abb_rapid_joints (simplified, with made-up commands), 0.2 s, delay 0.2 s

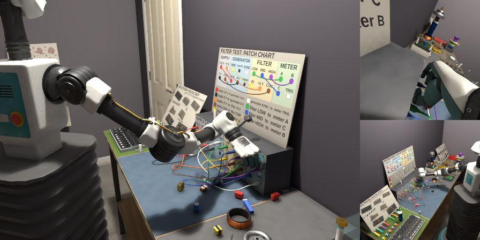R joints 9 51 67 3 -99 124, 279 -731 112, 2 -29 -96, -76 -63 18, 17, tips 16 25 106, 17 70 107, 6 43 72, -10 42 61, -22 40 56. Torso joints 446. Base. Camera -703 -717 637, 91 27 -32, 27 -96 -3
MoveAbsJ [9.5,50.6,66.6,2.9,-99.2,124.2], v10, fine, tool0;
g_MoveTo 17.0;
Set_thumb [16.4,24.6,106.0];
Set_index [17.1,70.1,107.2];
Set_middle [6.4,43.1,71.7];
Set_ring [-10.3,41.6,61.4];
Set_little [-21.8,39.6,55.9];
Set_torso [445.7];
Set_base [0.0,0.0,0.0];

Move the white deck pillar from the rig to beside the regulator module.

MoveAbsJ [5.7,50.9,84.6,3.0,-105.7,113.9], v400, fine, tool0;
g_MoveTo 16.5;
Set_thumb [16.6,24.9,105.8];
Set_index [17.3,69.4,107.2];
Set_middle [6.4,43.4,73.9];
Set_ring [-10.2,39.9,66.2];
Set_little [-21.8,39.6,58.9];
Set_base [-0.1,0.1,0.0];
